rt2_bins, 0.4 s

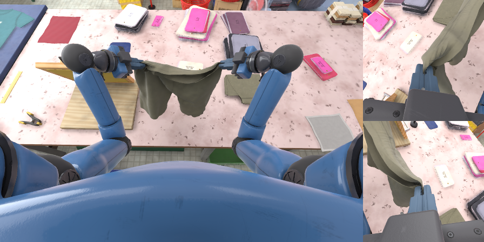R 533 -168 534, 55 54 -64, 84 -35 42, 3. L 535 163 535, 55 -54 -64, -84 -35 -42, 4. Base. Head 0 66. Camera 90 -2 984, 41 0 -91, 0 -100 0

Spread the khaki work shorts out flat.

0 128 128 128 128 128 128 251 128 128 128 128 128 128 240 128 128 128 128 128
